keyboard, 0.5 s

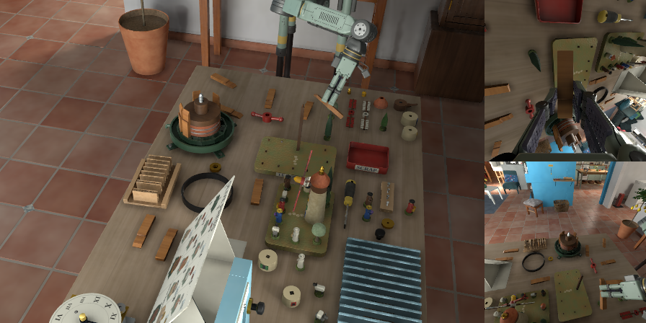R 321 1054 1528, -40 85 -33, -18 -43 -89, 27. Base. Camera 1251, 1 66 75, 100 -2 0

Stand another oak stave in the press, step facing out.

> a134 r18 w22 i6 q7 j26 x10
